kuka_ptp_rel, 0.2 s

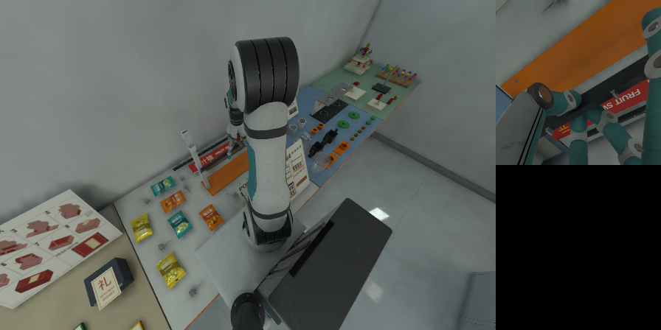R joints 29 15 119 -1 46 -28, 452 -225 222, 0 -2 -100, 100 0 0, 5, tips 0 -9 144, 90 -30 145, 7 9 146, -6 9 146, -100 -33 140. Torso joints 708. Base. Camera -5 137 864, 42 -39 -82, -68 -73 0

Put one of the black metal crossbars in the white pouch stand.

PTP_REL {A1 -0.10, A2 0.63, A3 -0.24, A4 -0.01, A5 -0.38, A6 0.12}
GRIP(0.6)
SET_ring({ring_x -0.5, ring_y 0.6, ring_z 1.0})
